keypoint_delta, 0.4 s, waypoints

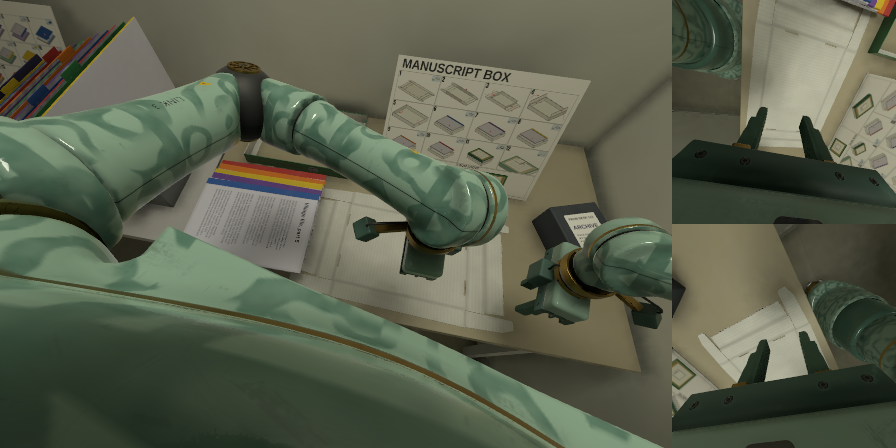R 349 524 118, 0 100 0, -46 0 -89, 42. L 127 449 180, 5 98 18, 23 -18 96, 46. Base. Camera 1477, 0 89 45, 100 0 0

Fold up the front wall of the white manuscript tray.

R543599473478500509524502496 L499501500501499500502499500 B500500500
